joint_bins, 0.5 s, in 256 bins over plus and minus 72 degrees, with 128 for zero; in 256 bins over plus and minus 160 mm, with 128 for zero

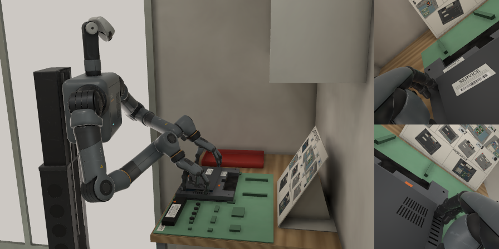R joints 5 22 -51 119 -19 -93 72, 441 -74 48, 0 1 -100, 95 -33 0, 76, tips 16 2 124, 28 95 125, 6 94 125, -13 42 60. L joints 10 59 -43 123 17 -60 57, 502 210 49, 0 1 -100, -99 10 0, 85, tips 16 3 124, 29 -101 124, 6 -97 125, -17 -97 121. Torso joints 684. Base. Camera 453 -1560 666, -2 97 -23, 100 2 -3

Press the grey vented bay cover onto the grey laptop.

127 129 129 129 128 129 128 214 127 125 128 128 130 128 128 129 128 128 127 131 128 129 129 128 129 129 128 232 129 128 128 128 131 129 128 128 128 128 128 128 128 128 128 128
